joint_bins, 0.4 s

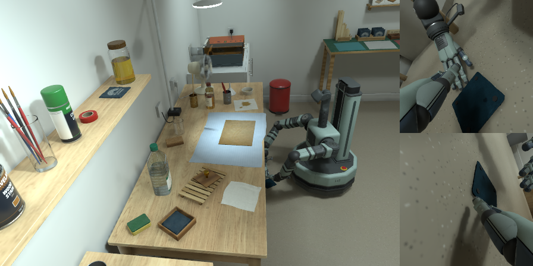R joints 56 44 84 81 24 -6 -151, 471 -160 -11, 24 -2 -97, 10 99 1, 24, tips 46 87 62, 22 120 82, 4 129 86, -15 122 81. L joints 99 10 16 97 -22 4 -83, 432 49 57, 1 -4 -100, -28 96 -4, 24, tips 47 -87 62, 22 -120 81, 4 -128 86, -15 -122 82. Torso joints 48. Base. Camera 1058 1869 1858, -2 -84 -54, -99 9 -10

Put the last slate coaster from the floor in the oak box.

134 128 125 138 136 147 131 72 128 128 128 128 129 127 129 128 127 128 128 128 148 126 120 146 155 124 136 78 128 128 128 128 128 128 128 128 128 128 128 128 128 128 128 128
